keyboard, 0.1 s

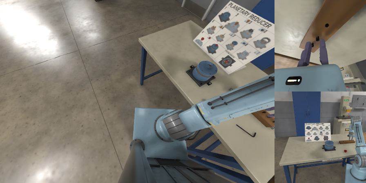R 744 509 128, 1 100 1, 23 -1 97, 24. Camera 1428, 0 90 43, 100 0 0

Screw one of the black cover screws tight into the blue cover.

> a1 f4
